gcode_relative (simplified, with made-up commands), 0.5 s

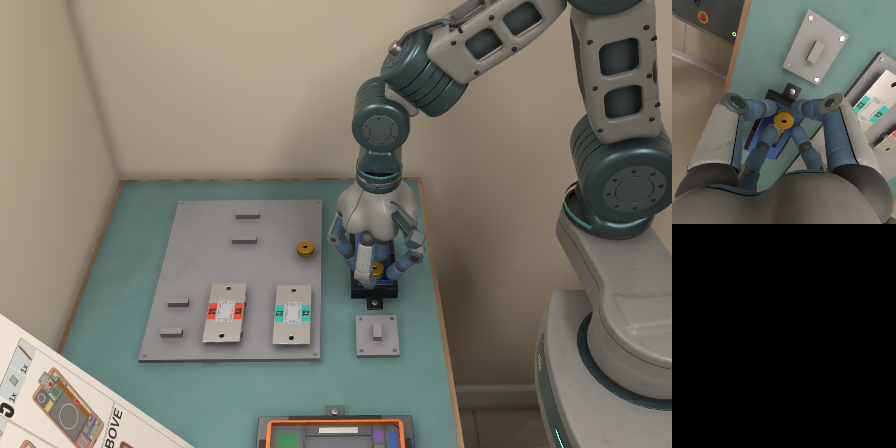R 375 -193 54, 0 0 -100, 95 -32 0, 35, tips 0 -27 158, 27 0 158, 0 27 158, -27 0 157. Base. Camera 429 483 761, 0 -74 -68, -100 0 -1

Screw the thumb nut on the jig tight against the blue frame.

G91 G1 X0.1 Y-0.3 Z-0.2 A0.2 B-0.2 C58.8 S35.6
